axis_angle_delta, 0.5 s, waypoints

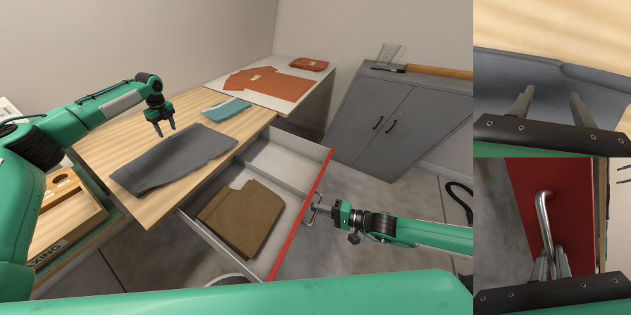R 419 -340 60, 58 70 -42, 27 32 91, 12. L 748 276 230, 1 0 -100, 79 -62 0, 60. Base. Camera 135 -5 661, 70 -4 -71, -6 -100 0

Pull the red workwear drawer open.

right position: -0.7 -1.4 0.0; rotation: -0.71 0.23 -0.67 0.7; gripper: 0.0
left position: 0.0 0.1 0.0
base: 0.0 0.0 0.0
